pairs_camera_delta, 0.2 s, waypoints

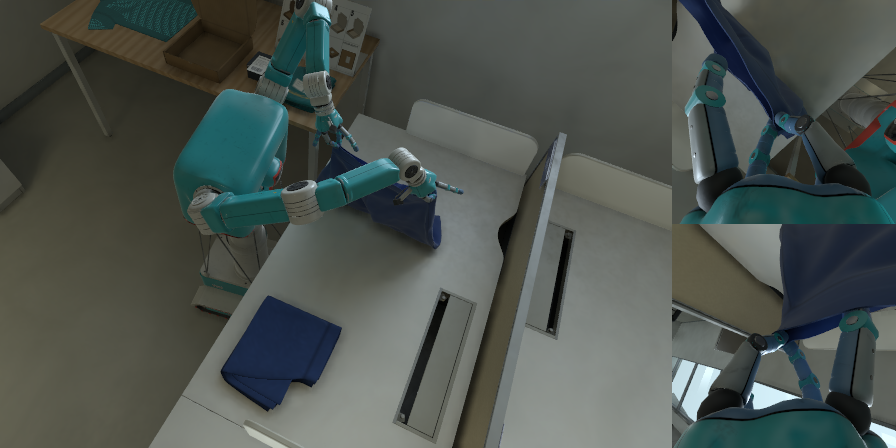R 297 -90 1340, 55 32 77, 15 -95 29, 0, tips 0 -3 123, 75 0 122, 0 5 121, -83 0 119. L 0 -247 1416, 26 74 62, -52 65 -56, 0, tips 0 -5 120, 76 0 121, 0 -12 127, -85 0 118. Base. Camera 1392, 7 -55 -84

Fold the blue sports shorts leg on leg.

R: position x=+3 y=-8 z=+5 rotation rx=+0.0 ry=-0.2 rz=-0.9 thumb thumb_x=+0 thumb_y=+31 thumb_z=-29 index index_x=+0 index_y=+0 index_z=-1 middle middle_x=+0 middle_y=-37 middle_z=-40 ring ring_x=-2 ring_y=+0 ring_z=-1 | L: position x=-1 y=-5 z=+2 rotation rx=+0.1 ry=-0.4 rz=-0.7 thumb thumb_x=+0 thumb_y=-26 thumb_z=-26 index index_x=+0 index_y=+0 index_z=+0 middle middle_x=+0 middle_y=+49 middle_z=-53 ring ring_x=+0 ring_y=+0 ring_z=+0 | base forward=+0 left=+1 turn_left=-0.8
